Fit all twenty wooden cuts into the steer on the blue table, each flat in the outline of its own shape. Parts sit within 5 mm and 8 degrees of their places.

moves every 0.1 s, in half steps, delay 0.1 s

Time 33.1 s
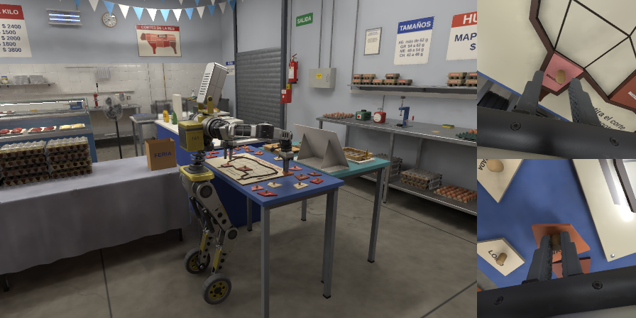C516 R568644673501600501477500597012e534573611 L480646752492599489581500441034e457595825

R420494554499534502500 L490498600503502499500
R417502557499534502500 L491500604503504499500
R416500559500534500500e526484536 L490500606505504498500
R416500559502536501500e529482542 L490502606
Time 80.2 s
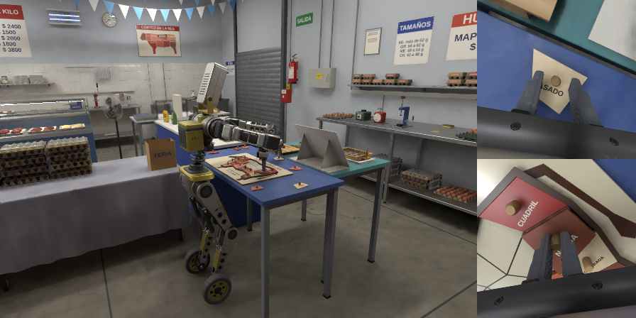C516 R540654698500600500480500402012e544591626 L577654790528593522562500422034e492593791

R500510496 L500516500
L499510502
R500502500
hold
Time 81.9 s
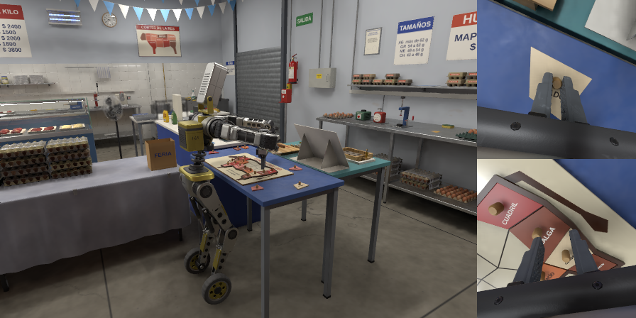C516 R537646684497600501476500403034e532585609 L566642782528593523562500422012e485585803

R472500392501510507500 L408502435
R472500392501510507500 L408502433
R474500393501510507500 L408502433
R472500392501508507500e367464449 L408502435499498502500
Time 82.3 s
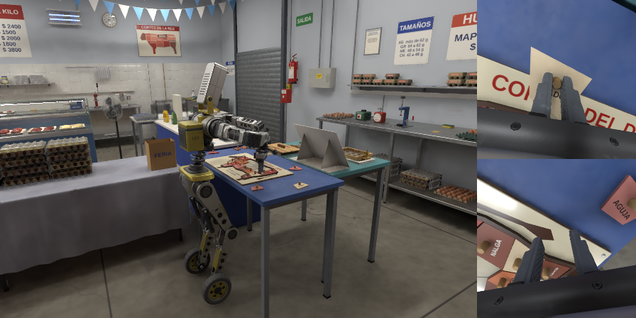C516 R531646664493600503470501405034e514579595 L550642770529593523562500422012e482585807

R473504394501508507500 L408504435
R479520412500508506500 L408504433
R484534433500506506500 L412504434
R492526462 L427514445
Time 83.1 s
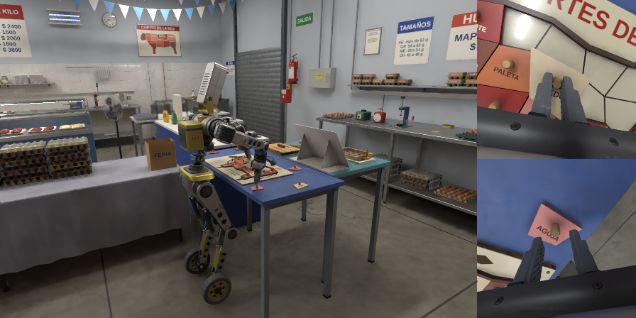C516 R525651638487599505463500407034e485570587 L518647748528593523563500422012e483590804

hold
hold
hold
R502516501 L503506499
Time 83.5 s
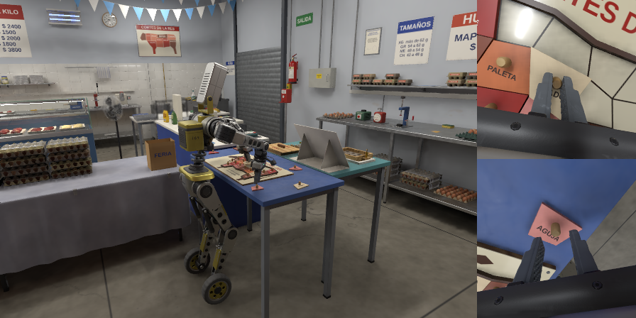C516 R525651638487599505463500407034e485570587 L518651747528593523563500422012e483592804

R502528501 L501512498
R500530500 L498514499
R500524500 L496512500
R500516500 L496510500
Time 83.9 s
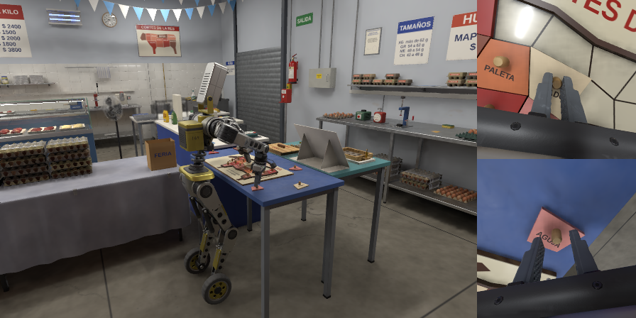C516 R525656638487599505463500407034e488570587 L518653747528593523563500422012e483593804

R500510500 L498506499
L500502500
R500502500
R500500500501502498466 L500500500500500500522
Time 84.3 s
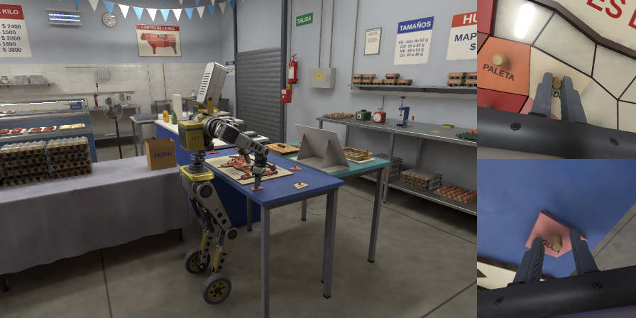C516 R525658638487599505463500407034e490570588 L517655747528593523563500422012e483594804

hold
R500500500500500500500
hold
R500496500 L500496500
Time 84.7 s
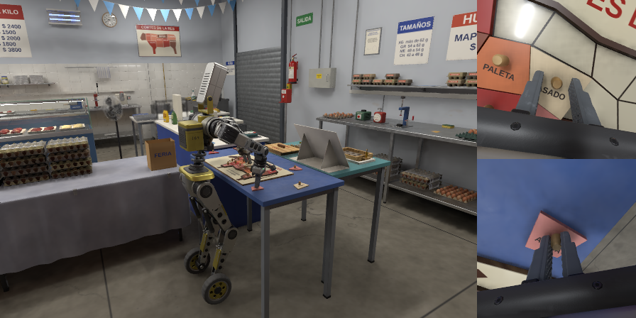C516 R525658638487599505463500407012e489570588 L517655747528593523563500422034e483594804

R500474500e482504497 L500476500
R500448504500498500500 L500454504
R502430522500492500500 L497454525
R501432546499484502500 L492470551497500501500
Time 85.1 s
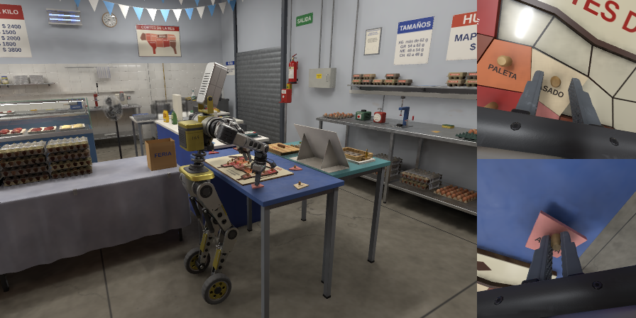C516 R525651639487599505464500407012e486571587 L517648748528593523563500422034e482590806

R503456572499474502500 L488488579497500503500
R506484593500466500500 L486496600496500505500
R507500600500462500500 L483500607496500505500
R505502599500462500500 L482500609496500505500
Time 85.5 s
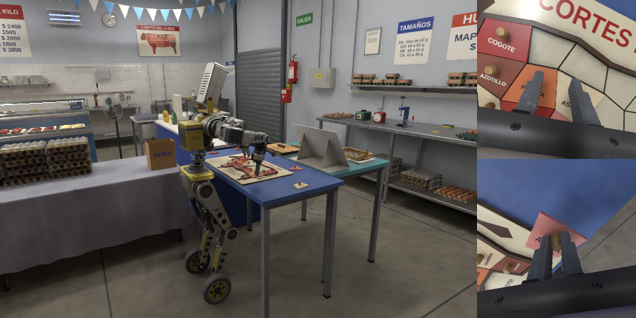C516 R526643655486599502484500401012e506576592 L515645766526595520563500422034e466587821

R505500599500464500500 L483500607498500506500e404484552
R504500598502464501500 L485500608499500504500e406480542
R504500598502464501500 L484502610499500504500
R502500598500464500500 L482502609496500505500
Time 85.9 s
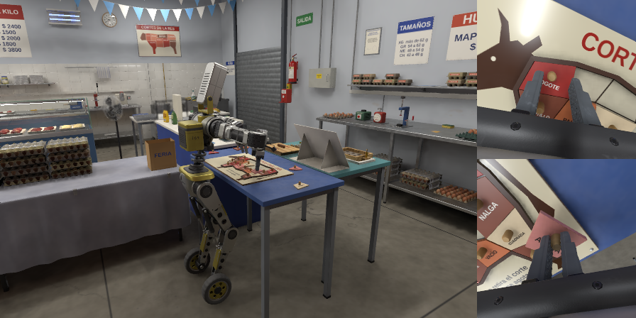C516 R527643676486599498511500401012e531584608 L511646789523596518563500422034e445584830

R502500596501464498500e582518608 L483500607496500505500
R502500596501464498500 L483500607497500503500
R501498595502464501500 L483500607499500504500
R496500595502462501500 L482500609498500506500
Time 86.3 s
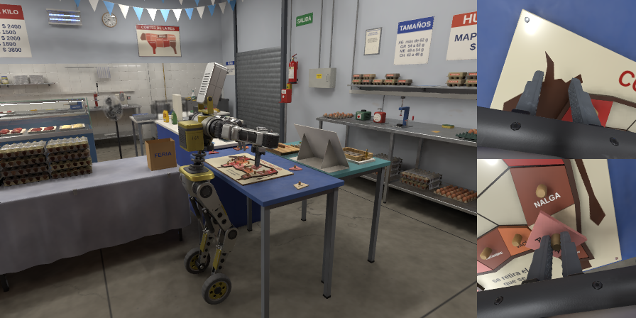C516 R528643694487599495534499406012e544587626 L508646809520597516562500422034e433583833

R497500594500464500500 L483500607496500505500
R497500594500464500500 L483500607497500503500
R495500593502464501500 L483502607499500504500e485492500
R493500592503464499500 L485502608498500506500
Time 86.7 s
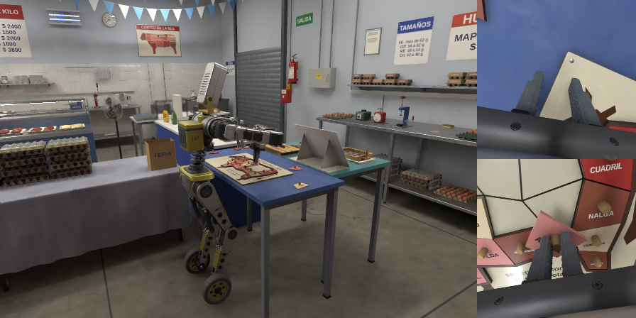C516 R527643714488599491558499419012e552590649 L505646833517598513563500422034e424583833

R494500590501464498500 L485498608498502506500
R492500589500464500500 L483500607497502503500
R490500589502464501500 L482500609497500503500
R490500589503464499500 L483504605499500504500
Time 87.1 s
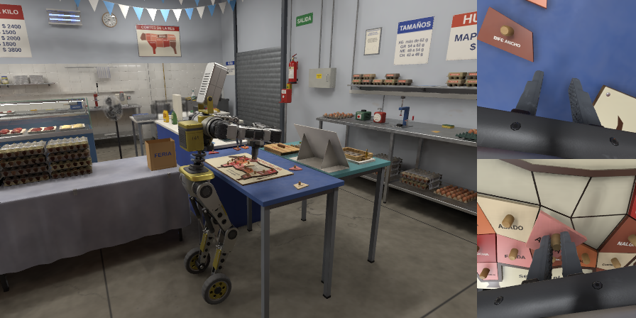C516 R526643734491599488578499437012e552590671 L501646856514599510562500421034e424582833

R490500589503464499500 L486520587499500504500
R489500591500462500500 L489534565
R489500591500462500500 L494526536501500503500
R489500586503464499500
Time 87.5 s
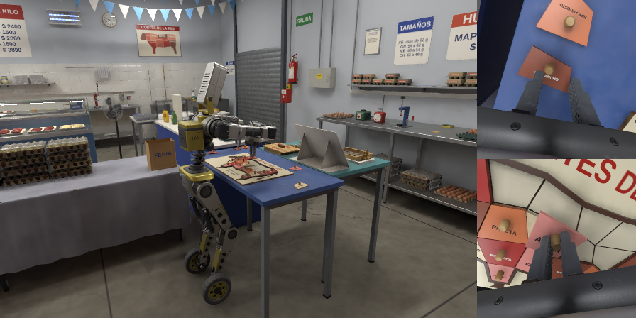C516 R524643753494599486592500461012e546589691 L498650874511599508562499422034e431584833

R489510569503472499500
R492522553502478501500
R497538529
R500546511
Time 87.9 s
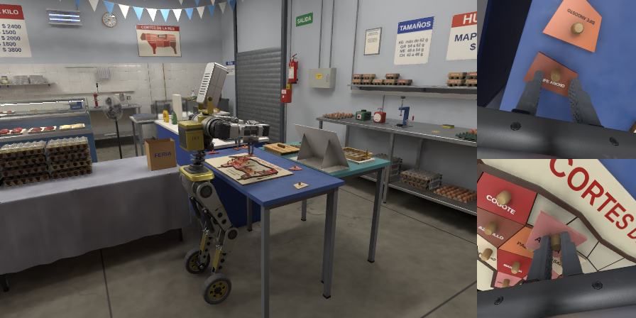C516 R522645768497599486598500482012e538589706 L498651876511599509562500422034e432585833

R502532501501500498500 L500500500
R500512500
hold
hold
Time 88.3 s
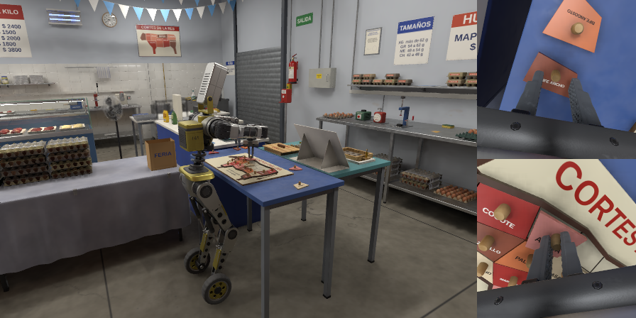C516 R522652770498599486599500484012e536592707 L498651876511599509562500422034e432585833

R501506498 L500516500
R501512498 L500530500
R500516500 L501532498
R499514502 L503524499
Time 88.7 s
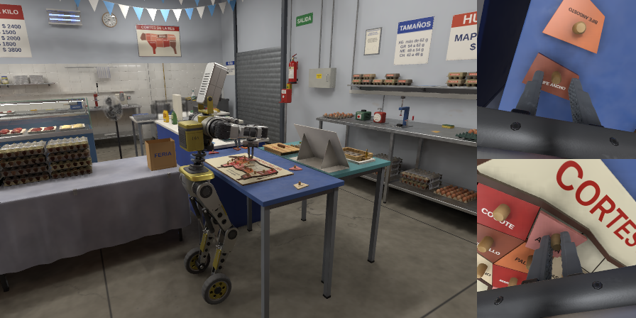C516 R522653770498599486599500483012e536592707 L498654876511599509562500422034e433586832

R499510502 L500516500
L500510500
R500502500
hold
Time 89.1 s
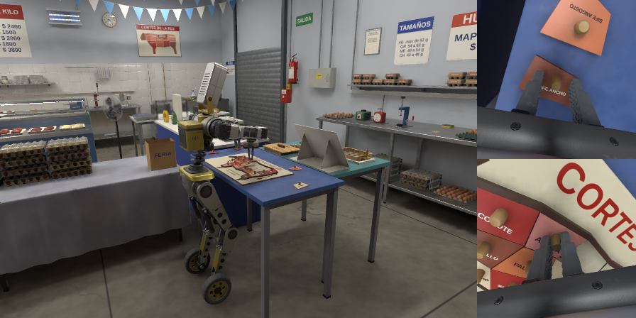C516 R522655770498599486599500483012e536593707 L498658876511599509562500422034e434587832

R500502500500500500522 L499500502500500500466
hold
L500500500
hold
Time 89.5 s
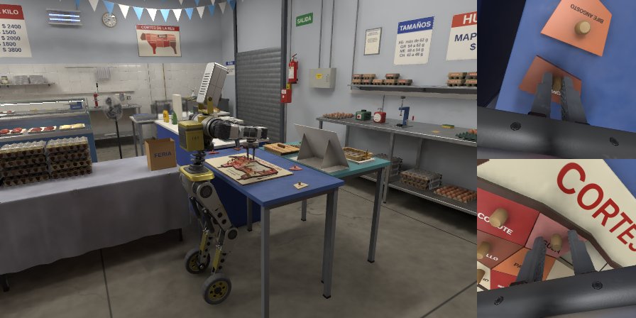C516 R522655770498599486599500483034e536594707 L498658876511599509562500422012e434588832

R500494500 L500496500
R500474500 L500472500
R503454497 L501446496
R522454487502500501500 L505430476
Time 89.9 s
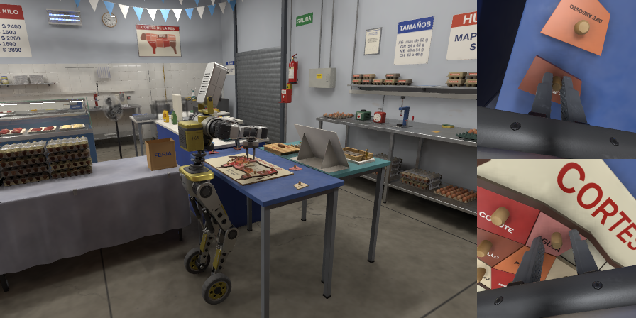C516 R522652770498599486599500484034e536591707 L498654876511599509562500422012e433585833

R545468473 L513432451500502500500
R571486457504502500500 L520456424e477474504
R590496448 L525484406
R599500443504502500500 L528500399
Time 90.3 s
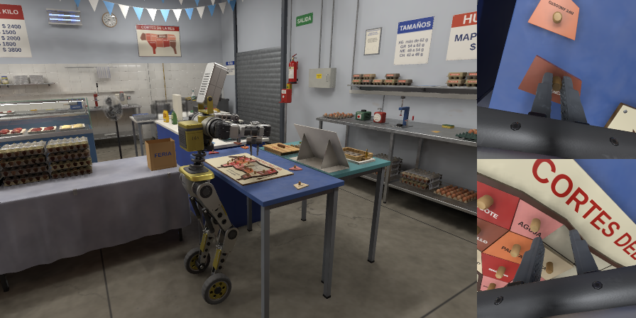C516 R533646763498599489598500483034e544589696 L501643864511599509561501421012e428581833

R598500444504502500500 L528500397498502499500
R597500442505500498500 L528500397
R597500442505500498500 L528500397498502499500
R597500442504502500500 L528502397499502502500
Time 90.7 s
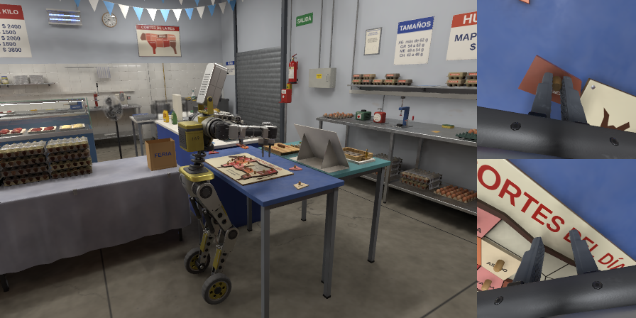C516 R551646752499600492598500482034e549588685 L506643845511599509561500421012e429581833

R599502443504502500500 L528502399499504502500
R599502443505502498500 L528500397
R596500444505502498500 L527500396
R596500444505502498500 L528500397500502500500e556496490
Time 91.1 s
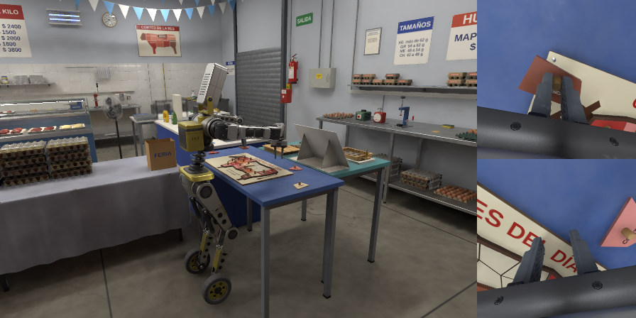C516 R575646738499600496598500481034e552588671 L513643820511599509559500419012e438581832

R595504446505502498500 L528500397
R580520452504500500500 L528500399
R558534463503500499500 L526502398498502499500
R531528482 L528500399
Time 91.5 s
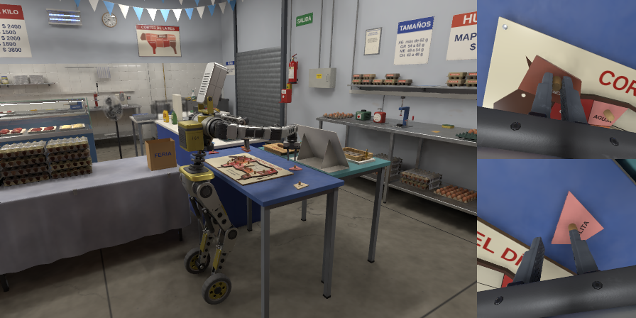C516 R591648728499600499598500480034e553588668 L518643801511599509559501419012e448581830

R510510496 L528500397500502500500
L528500397500502500500e576498461
L528500397
L528498399498502499500
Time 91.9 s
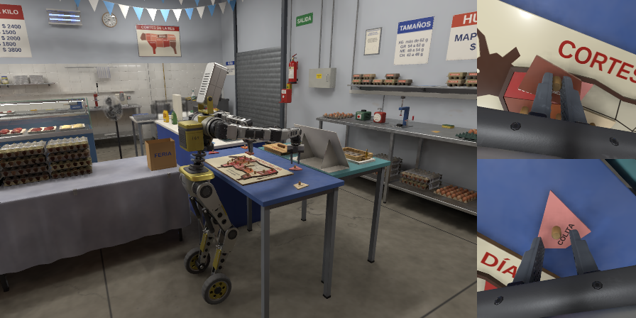C516 R595651726500600500598500480034e552589668 L524643779511599508557500418012e464582822

L527502401
L522510418500502500500
L516522438
R500500500 L509536467
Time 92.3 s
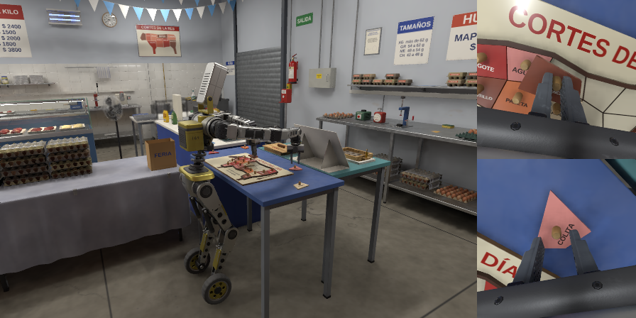C516 R595651726500600500598500480034e552589668 L529644759511599508556500417012e479583811

L503546488
L500532500
hold
hold
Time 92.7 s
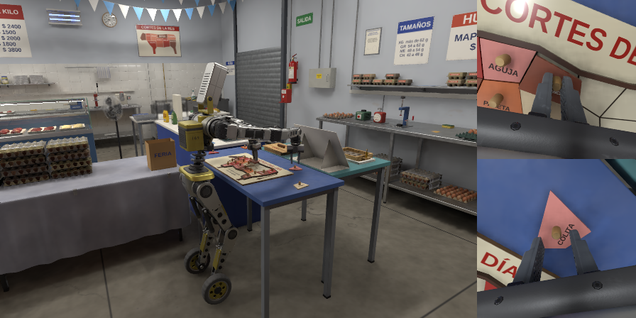C516 R595651726500600500598500480034e552589668 L530652754511599508556500417012e481587807

L499500502500502500500
hold
hold
R500514500502500501500 L500506500
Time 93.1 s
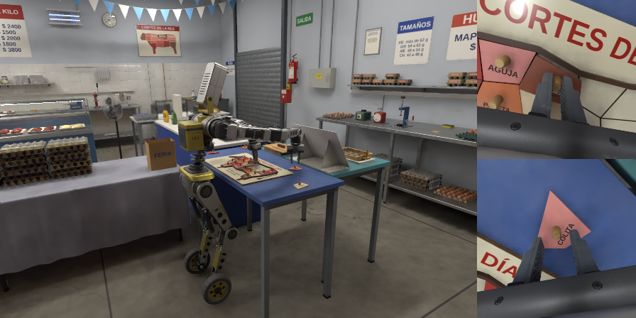C516 R595651726500600500598500480034e552589668 L530652754512599508556500417012e481587808

R500528500 L500512500
R500532500 L500516500
R501524503 L499514502
R499516502 L499510502
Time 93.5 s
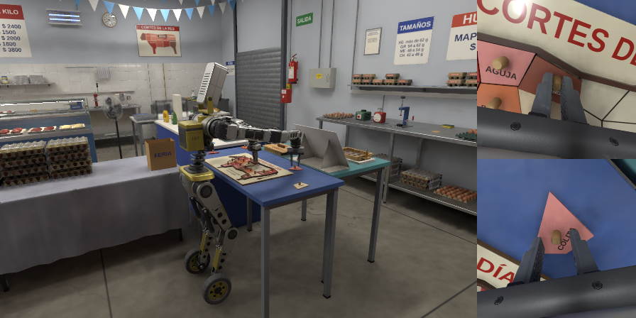C516 R595656726500600500598500480034e552592669 L530654754511599508556500417012e481589807

R500510500
hold
hold
R500500500500500500466 L500500500500498500522
